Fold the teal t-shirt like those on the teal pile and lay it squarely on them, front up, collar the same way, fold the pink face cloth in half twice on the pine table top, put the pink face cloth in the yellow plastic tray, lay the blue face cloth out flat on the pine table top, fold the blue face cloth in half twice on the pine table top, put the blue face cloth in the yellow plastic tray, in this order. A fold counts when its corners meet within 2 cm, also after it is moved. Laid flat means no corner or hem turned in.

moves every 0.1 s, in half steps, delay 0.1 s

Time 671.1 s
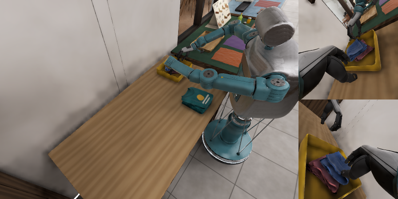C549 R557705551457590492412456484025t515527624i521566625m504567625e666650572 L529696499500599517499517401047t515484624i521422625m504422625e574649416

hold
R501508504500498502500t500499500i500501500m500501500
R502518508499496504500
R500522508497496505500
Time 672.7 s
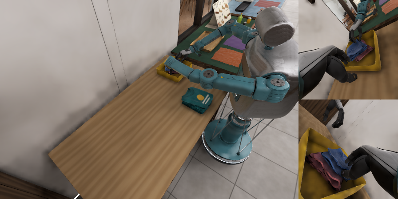C549 R553714554450586488417449479026t515526624i521567625m504568625e658648572 L529696499500599517499517401047t515484624i521422625m504422625e574649416

R485502498
hold
hold
hold
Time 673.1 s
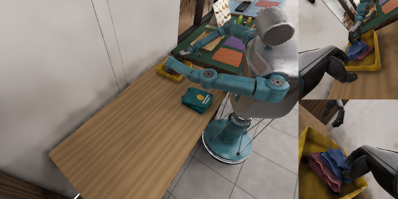C549 R551714554450586488417449479026t515526624i521567625m504568625e656649571 L529696499500599517499517401047t515484624i521422625m504422625e574649416

R500500500
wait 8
R497500497499498502500
R497498495
R496498493499498502500
R496498491499498504500
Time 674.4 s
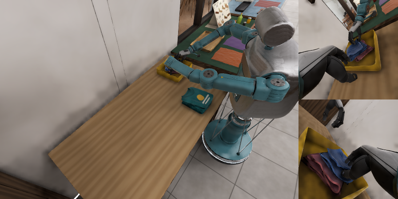C549 R551714553449585487418448479026t515526624i521567625m504568625e655650571 L529696499500599517499517401047t515484624i521422625m504422625e574649416

R496500491499498504500
R496500493499498504500
R496500493
R496498493500496502500
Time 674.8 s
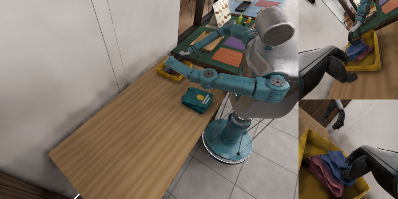C549 R550714551447584485419445478026t515526624i521567625m504568625e655651571 L529696499500599517499517401047t515484624i521422625m504422625e574649416

R497498495
hold
hold
hold
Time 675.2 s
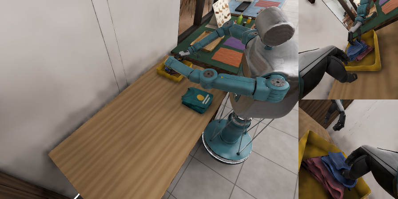C549 R549713550447583485420444476026t515526624i521567625m504568625e654651571 L529696499500599517499517401047t515484624i521422625m504422625e574649416

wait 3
R502502500t500505500i500497500m500495500
R502502501
R504502501t500505500i500497500m500495500
Rt500504500i500497500m500495500
R504502501t500504500i500497500m500495500
